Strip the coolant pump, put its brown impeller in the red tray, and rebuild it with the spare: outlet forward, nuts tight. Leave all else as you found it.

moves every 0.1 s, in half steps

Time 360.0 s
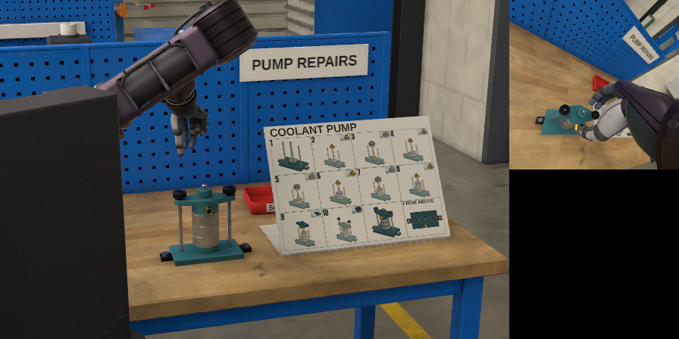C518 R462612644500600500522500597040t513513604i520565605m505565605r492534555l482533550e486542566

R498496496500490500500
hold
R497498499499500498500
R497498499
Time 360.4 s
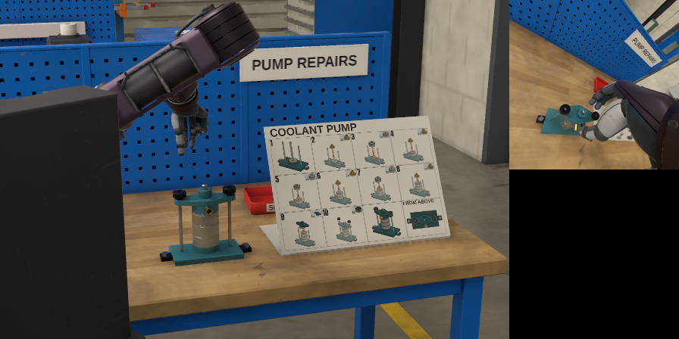C518 R462612644500600500518500598040t513513604i520565605m505565605r492534555l482533550e487543564

hold
hold
hold
hold
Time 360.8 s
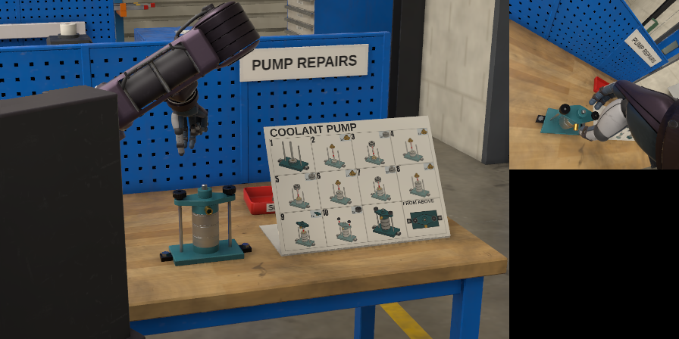C518 R462612644500600500518500598040t513513604i520565605m505565605r492534555l482533550e487543564

hold
hold
hold
hold
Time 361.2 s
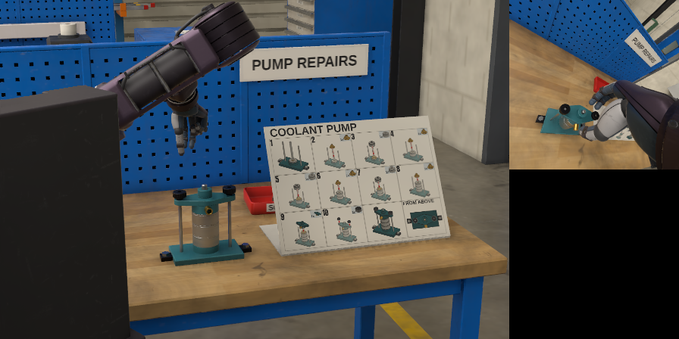C518 R462612644500600500518500598040t513513604i520565605m505565605r492534555l482533550e487543564

done
